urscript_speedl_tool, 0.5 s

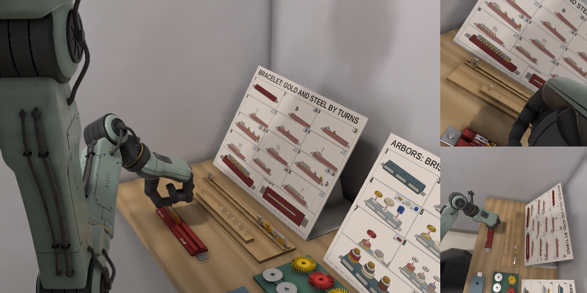R -119 706 1102, 6 100 5, 92 -7 38, 0, tips 22 48 129, 25 63 131, 8 53 83, -13 50 74. Camera 756, -1 45 89, 100 2 0

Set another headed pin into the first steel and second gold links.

speedl(in_tool([-0.003, 0.000, 0.009, 0.00, 0.00, 0.00]), a=5)
rq_move(255)
set_thumb([0.000, 0.000, 0.000])
set_index([0.000, 0.000, 0.000])
set_middle([0.000, 0.000, 0.000])
set_ring([0.000, 0.000, 0.000])
